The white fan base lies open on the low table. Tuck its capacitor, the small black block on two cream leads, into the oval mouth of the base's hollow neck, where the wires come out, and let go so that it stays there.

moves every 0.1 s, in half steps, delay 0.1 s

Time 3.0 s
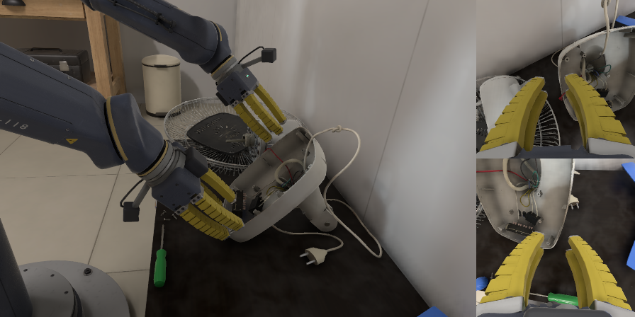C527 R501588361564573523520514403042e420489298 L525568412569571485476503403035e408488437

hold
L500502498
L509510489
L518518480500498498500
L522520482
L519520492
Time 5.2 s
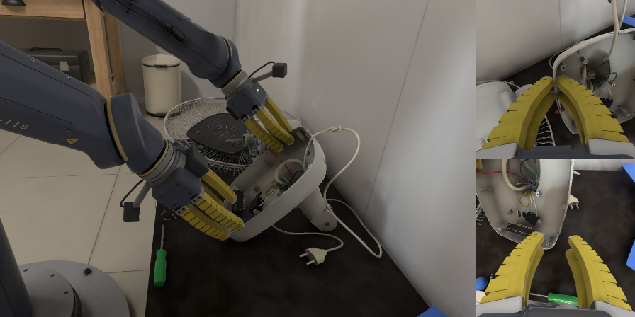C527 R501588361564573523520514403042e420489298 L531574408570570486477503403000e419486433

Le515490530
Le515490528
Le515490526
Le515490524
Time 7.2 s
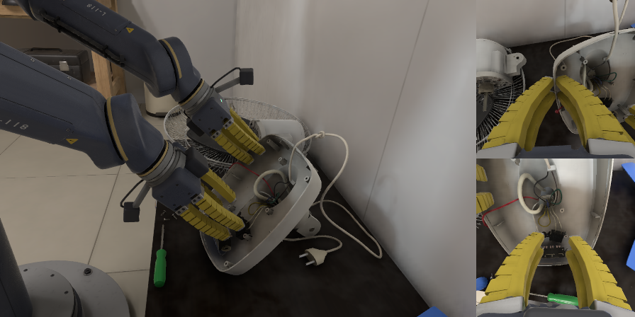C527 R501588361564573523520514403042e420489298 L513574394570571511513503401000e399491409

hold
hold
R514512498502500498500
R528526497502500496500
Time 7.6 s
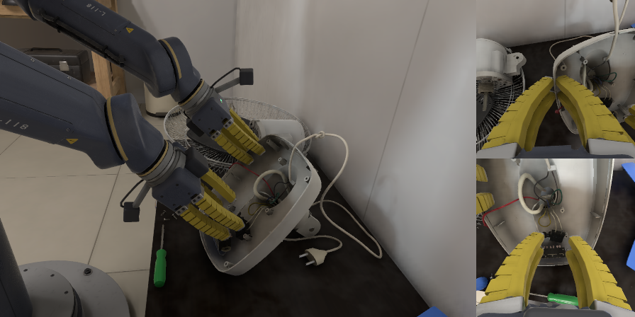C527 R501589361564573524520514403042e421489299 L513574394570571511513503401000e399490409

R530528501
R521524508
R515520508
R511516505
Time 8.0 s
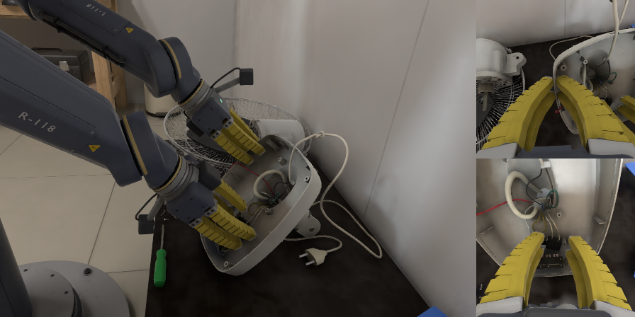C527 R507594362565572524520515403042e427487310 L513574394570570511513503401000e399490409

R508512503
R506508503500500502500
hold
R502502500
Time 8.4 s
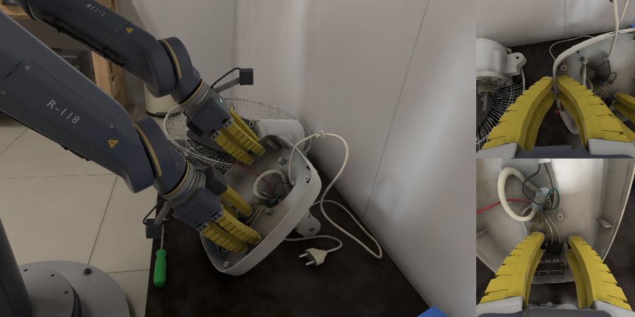C527 R509596362565572525520515403042e429485315 L513574394570570511513503401000e399490409

hold
R502500500500500500477
hold
hold
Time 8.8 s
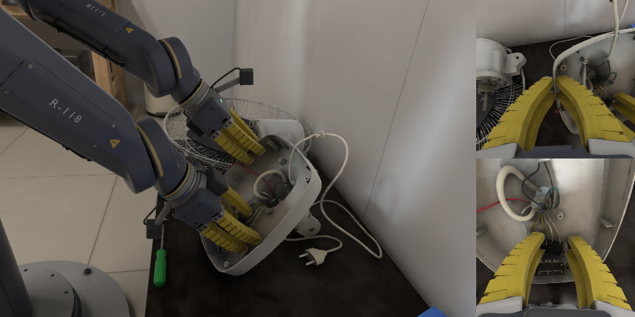C527 R509596362565572525520515403042e430485315 L513574394570570511513503401000e399490409

hold
hold
hold
hold
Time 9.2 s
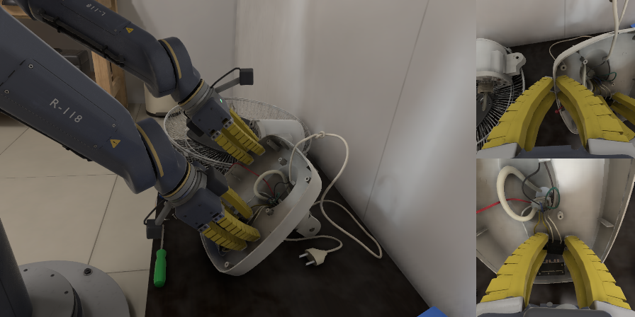C527 R509596362565572525520515403027e430485315 L513574394570570511513503401000e399490409

R500502500500500500492
hold
R502500500
hold
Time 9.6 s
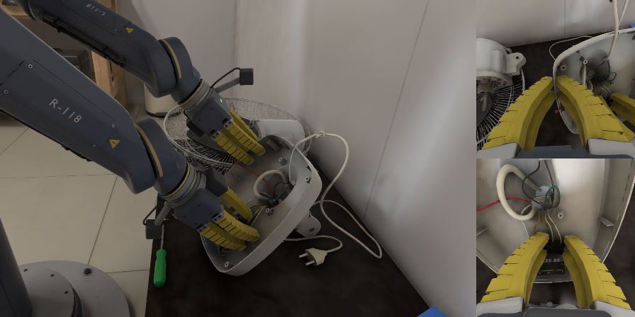C527 R509596362565572525520515403027e430485315 L513574394570570511513503401000e399490409

hold
hold
hold
R498494500
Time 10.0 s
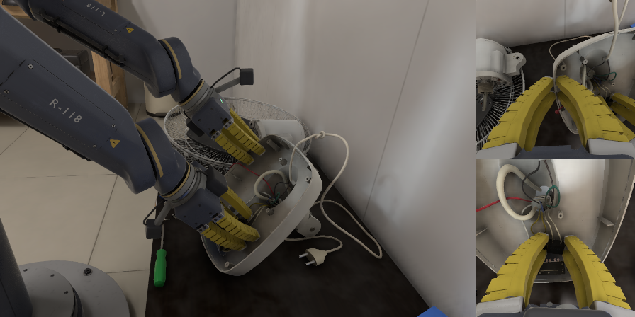C527 R509596362565572525520515403027e430485315 L513574394570570511513503401000e399490409

R496486500498500498500
R498478502490490495500
R502476504481480492500
R505478507479474490500
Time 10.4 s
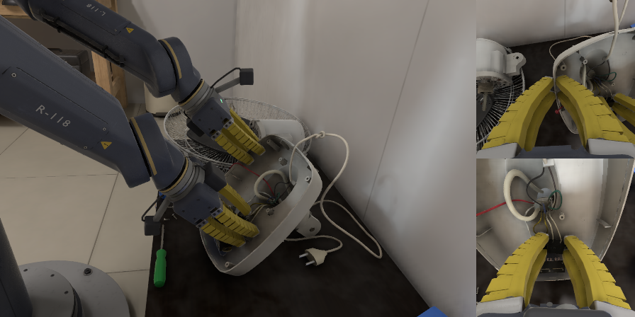C527 R508593363565572524525509404026e427487309 L513574394570570511513502401000e399490409

R507480507479474490500
R509482507479476490500
R511484507477476489500
R510486505477474489500
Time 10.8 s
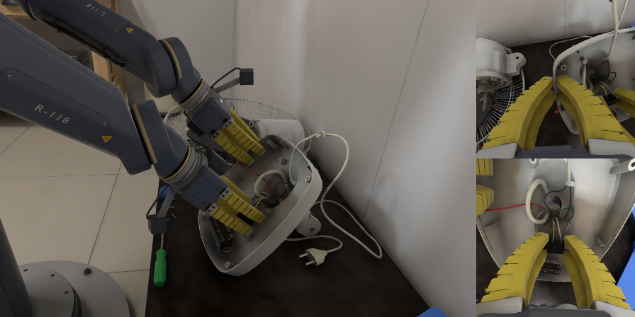C527 R510589364566571524543491410026e429486305 L513574394570570511513502401000e399490408

R508488505477474489500
R510488505477476489500
R510490505477476489500e525492493
R510490505477476489500
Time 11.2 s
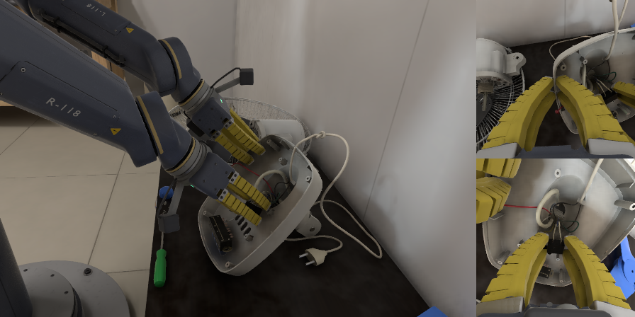C527 R512586365567570524558471423026e433485303 L513574394570570511513502401000e399490408

R510490505477476489500
R507490507477476491500
R508490505477476489500
R508490505477476489500
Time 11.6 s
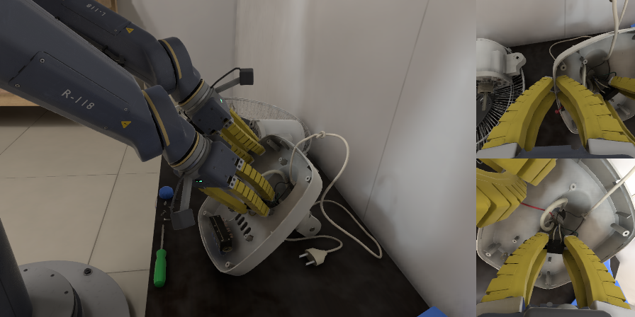C527 R514584366568569524567454442026e437483301 L513574394570570511514502401000e399490408

R508492505477476489500
R507492507477476491500
R507492507477476491500
R506492505477476489500
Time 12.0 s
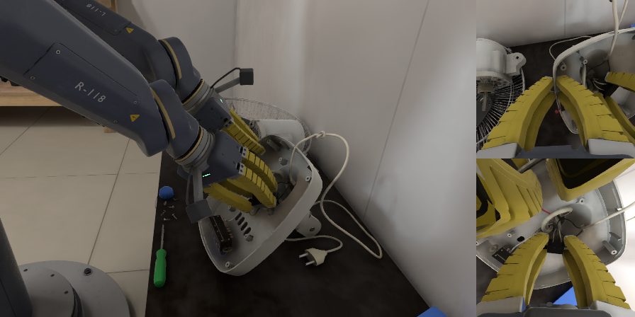C527 R515582368569569524572440465026e441482301 L513574394570570511514502401000e399490408

R506492505477476489500
R506492505477476489500
R506494505477476489500
R506496505477476489500
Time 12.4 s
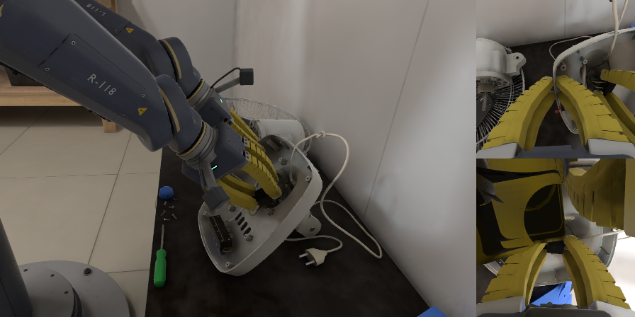C527 R516580368569568525571430490026e444480301 L513574394570570511514502401000e399490408

R508494505477478489500
R506494505475478491500e521488506
R504496504475478491500e521488506
R506496505475476489500
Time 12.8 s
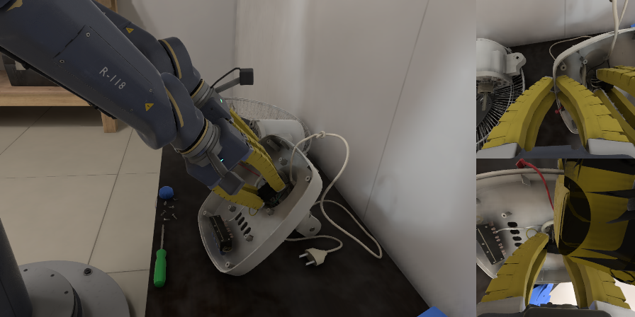C527 R518579369570567524565426516026e448478302 L513574394570570511514502401000e399490408

R504496504475476489500
R506496505477478489500
R504498504479480492511
R502498502487486494500
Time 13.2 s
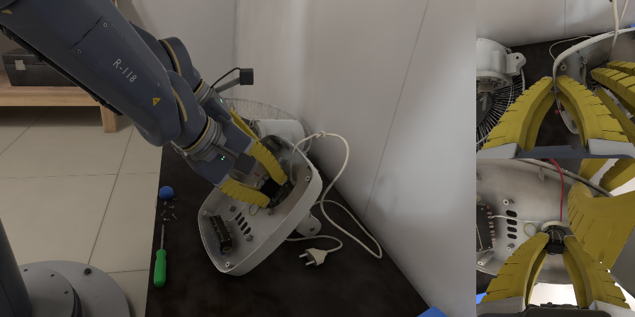C527 R519578370571566524554426540026e450476303 L513574394570570511513502401000e399490408

hold
hold
hold
hold
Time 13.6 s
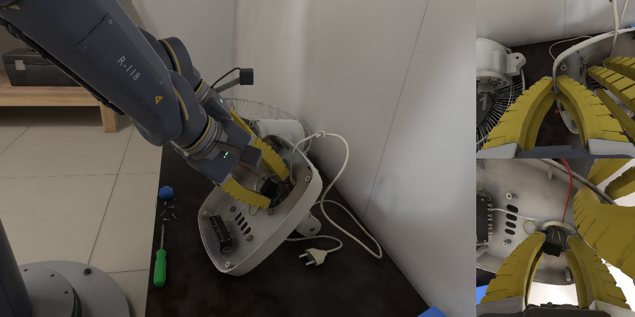C527 R519578371571566525551427545038e451476303 L513574394570570511513502401000e399490408

R500500498500500500504
R494496497
R489492495500502502517
R481490492501504510500
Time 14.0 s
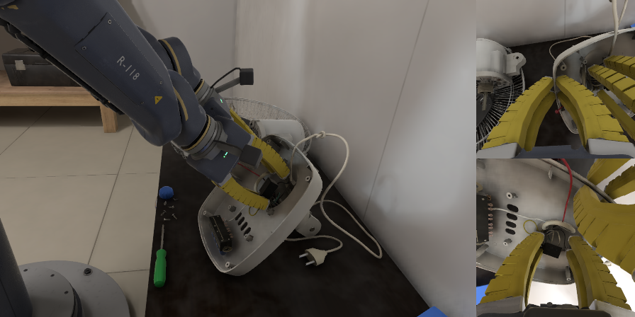C527 R518577370571566525552427545047e451476301 L513574394570570511513502401000e399490409

R473492489502508520527
R462498482501510528500
R450508476500512532500e516488466
R441524471498514534500
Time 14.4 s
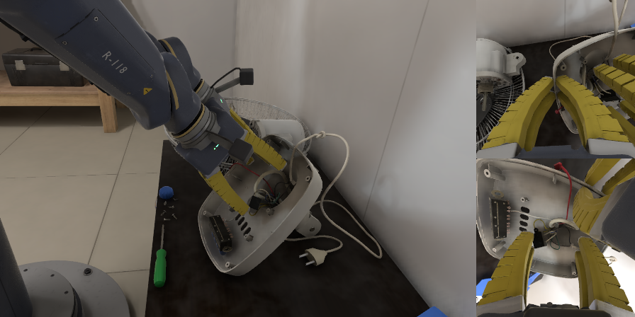C527 R511576367561576521566437541081e453474292 L513574394570570511513502401000e399490409

R437538471496512536500
R441546471494512536500
R448546476494512534500
R460538483495510526500
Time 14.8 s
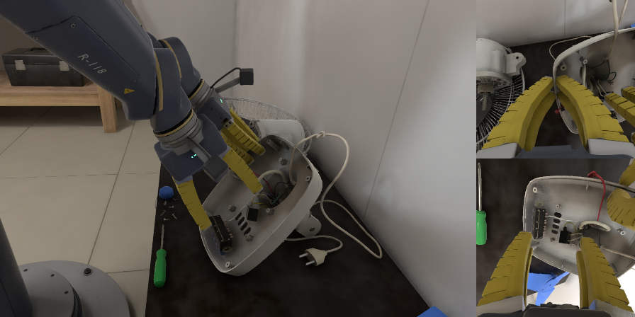C527 R498585361541590514583456535081e453474292 L513574394570570511513502401000e399490408

R473530489498508516500
R485516494499506508500
R494506499500502504500
hold
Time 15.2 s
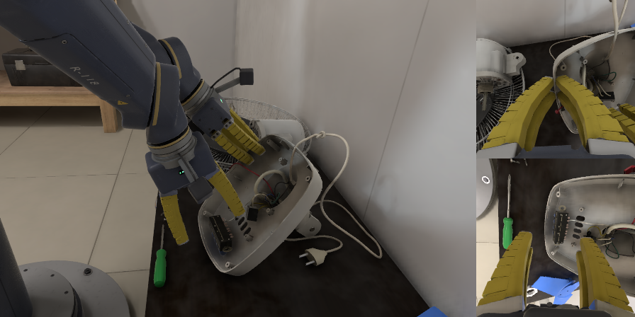C527 R492590359532594511589466531081e452475293 L513574394570570511513502401000e399490408

hold
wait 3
R498500502
hold
hold
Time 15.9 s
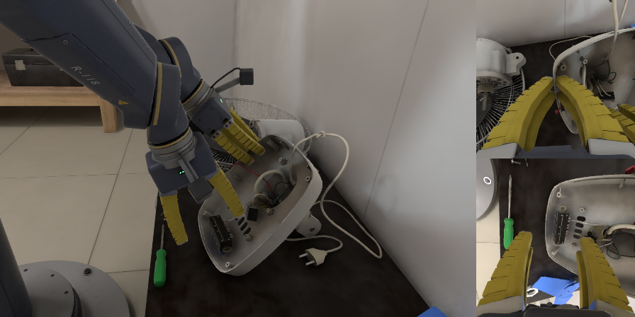C527 R492590359532594511589466531081e452475294 L513574394570570511513502401000e399490408

hold
R498520500
R498538500
R506536501
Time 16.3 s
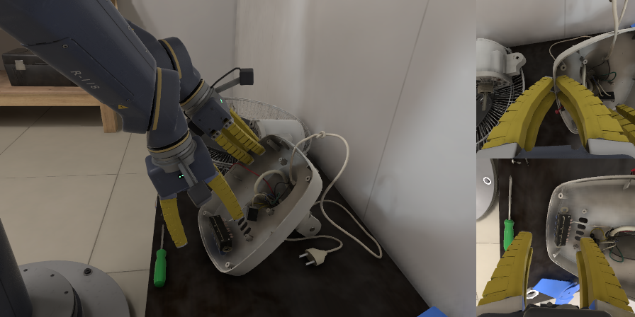C527 R492594359532594511589466531081e451476297 L513574394570570511513502401000e399490408

R518524504
R523514507
R523504509
R519492506
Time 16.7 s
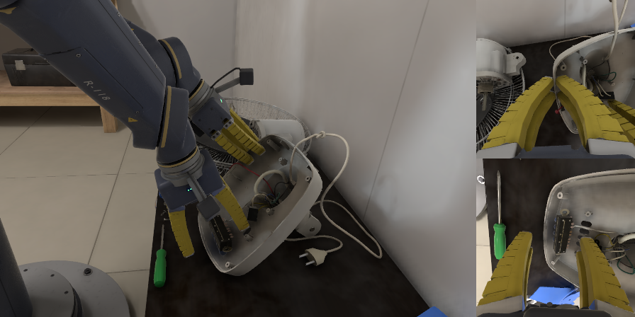C527 R496598361532594511589466531081e451476305 L513574394570570511513502401000e399490408

R515486506
R517482506
R519478508
R521472508
